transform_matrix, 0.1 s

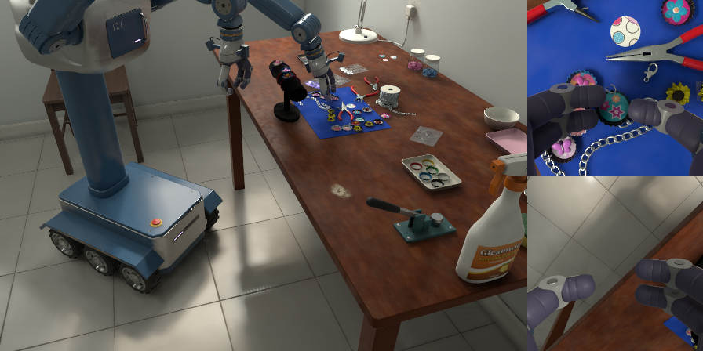R 618 -79 899, 0 0 -100, 1 100 0, 30, tips 0 -24 130, 12 23 131, -12 23 131. L 778 246 779, 34 16 -93, 29 -96 -6, 20, tips 0 19 129, 12 -15 129, -12 -21 131. Camera 1230 -1018 1411, -40 71 -58, 88 48 -2
right matrix: -1.000 0.010 0.000 0.618 0.010 1.000 -0.005 -0.079 0.000 -0.005 -1.000 0.899; gripper: 0.030; thumb: 0.000 -0.024 0.130; index: 0.012 0.023 0.131; middle: -0.012 0.023 0.131
left matrix: 0.894 0.290 0.341 0.778 0.250 -0.956 0.157 0.246 0.371 -0.055 -0.927 0.779; gripper: 0.020; thumb: 0.000 0.019 0.129; index: 0.012 -0.015 0.129; middle: -0.012 -0.021 0.131

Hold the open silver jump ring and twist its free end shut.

right thumb: 0.000 -0.024 0.129; index: 0.012 0.024 0.131; middle: -0.012 0.024 0.131
left matrix: 0.895 0.289 0.340 0.773 0.250 -0.956 0.156 0.247 0.370 -0.055 -0.928 0.781; gripper: 0.005; thumb: 0.000 0.015 0.127; middle: -0.012 -0.014 0.128
